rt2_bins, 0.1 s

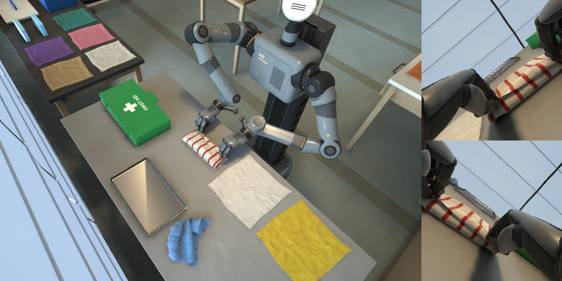R 463 -90 39, 47 2 -88, 88 2 47, 0, tips 16 49 120, 24 55 124, 6 54 125, -13 49 121. L 478 86 44, 50 -4 -87, -86 6 -50, 0, tips 16 -38 124, 24 -51 125, 6 -50 124, -13 -48 121. Base. Camera 1004 603 1106, -40 -46 -80, -78 63 3

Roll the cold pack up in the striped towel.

0 128 128 128 127 129 128 255 128 127 129 128 129 129 128 129 128 128 129 128 128 128 128 127 129 128 254 128 130 129 128 127 129 128 128 128 128 128 128 128 128 128
